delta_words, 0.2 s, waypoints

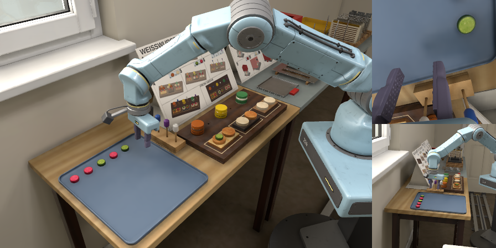R -142 570 749, -6 100 -5, -65 0 76, 40. Camera 647, 0 57 82, 100 0 0

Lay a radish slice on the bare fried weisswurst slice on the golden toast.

R left 70 down 20 tipnear 1 cw 3 tipleft 1
